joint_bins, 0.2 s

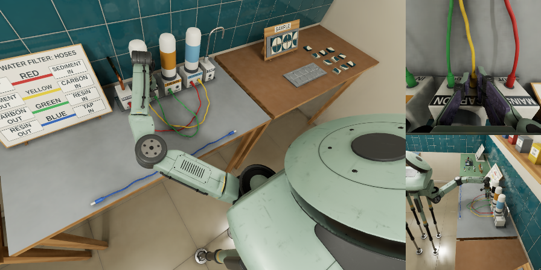R joints -47 102 82 70 -95 -95 -26, 858 115 909, 15 1 -99, -2 100 0, 13. Torso joints 571. Base. Camera 196 289 1616, 42 -36 -83, -52 -84 11

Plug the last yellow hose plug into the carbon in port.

124 128 126 135 128 129 125 63 128 128 128 128
